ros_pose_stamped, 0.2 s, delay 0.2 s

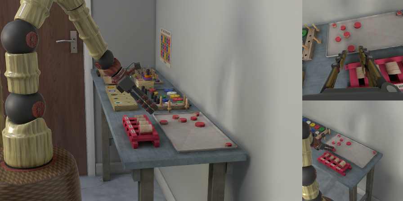R 579 144 91, 66 -22 -72, -39 -92 -7, 41. Base. Camera -275 -1408 600, 47 84 -27, 88 -48 1
pose: {position: {x: 0.5794, y: 0.1436, z: 0.0905}, orientation: {x: 0.907, y: -0.196, z: 0.370, w: 0.040}}
gripper: {position: 0.0413}
base: {forward: 0.0000, left: 0.0000, turn_left: 0.000}

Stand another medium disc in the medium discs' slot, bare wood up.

pose: {position: {x: 0.6019, y: 0.1397, z: 0.0821}, orientation: {x: 0.914, y: -0.332, z: 0.232, w: 0.016}}
base: {forward: -0.0001, left: 0.0000, turn_left: 0.000}
